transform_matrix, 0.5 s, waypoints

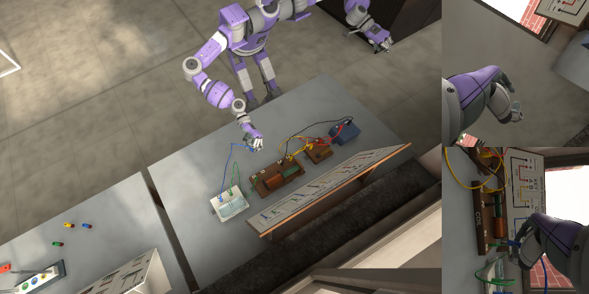R 636 -429 135, 58 -56 -59, 79 56 26, 1, tips 18 34 106, 19 56 108, 6 45 63, -10 43 56. L 547 370 244, 49 40 -77, -87 16 -47, 13, tips 17 -27 106, 17 -68 108, 6 -43 74, -10 -40 66. Base. Camera 1057 -681 1158, -45 12 -88, 46 88 -12
right matrix: -0.183 0.790 0.585 0.636 0.615 0.556 -0.559 -0.429 -0.767 0.257 -0.588 0.135; gripper: 0.001; thumb: 0.018 0.034 0.106; index: 0.019 0.056 0.108; middle: 0.006 0.045 0.063; ring: -0.010 0.043 0.056
left matrix: 0.065 -0.868 0.493 0.547 -0.900 0.162 0.404 0.370 -0.430 -0.470 -0.771 0.244; gripper: 0.013; thumb: 0.017 -0.027 0.106; index: 0.017 -0.068 0.108; middle: 0.006 -0.043 0.074; ring: -0.010 -0.040 0.066
base: 0.000 0.000 0.000

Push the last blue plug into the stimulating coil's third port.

right matrix: -0.263 0.758 0.597 0.733 0.372 0.651 -0.662 -0.422 -0.890 0.048 -0.453 0.088; gripper: 0.000; thumb: 0.019 0.045 0.101; index: 0.021 0.045 0.102; ring: -0.010 0.042 0.057
left matrix: 0.064 -0.868 0.493 0.547 -0.901 0.162 0.403 0.371 -0.430 -0.470 -0.771 0.243; gripper: 0.014; thumb: 0.017 -0.026 0.107; ring: -0.010 -0.041 0.065
